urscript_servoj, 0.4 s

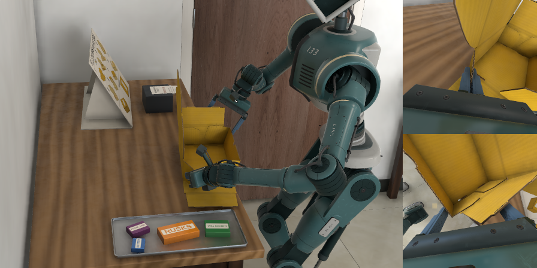R joints 28 33 -54 136 20 -105 165, 373 -112 91, 49 5 -87, 86 -19 48, 105. L joints 36 59 -66 100 -61 19 -65, 485 161 40, 47 -75 -46, -84 -54 1, 2. Torso joints 402. Base. Camera 576 1699 976, -7 -89 -46, -100 6 4
servoj([0.4921, 0.5674, -0.9368, 2.3687, 0.3408, -1.8243, 2.8875]) # right
rq_move(11) # right
servoj([0.6369, 1.0290, -1.1602, 1.7381, -1.0681, 0.3256, -1.1388]) # left
rq_move(249) # left
set_torso([0.402])
set_base([0.000, 0.000, 0.0000])

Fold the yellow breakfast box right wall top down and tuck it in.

servoj([0.5015, 0.5133, -0.9859, 2.3412, 0.2210, -1.8389, 2.7862]) # right
rq_move(87) # right
servoj([0.6655, 1.0304, -1.1968, 1.7352, -1.1055, 0.3222, -1.1020]) # left
rq_move(255) # left
set_torso([0.401])
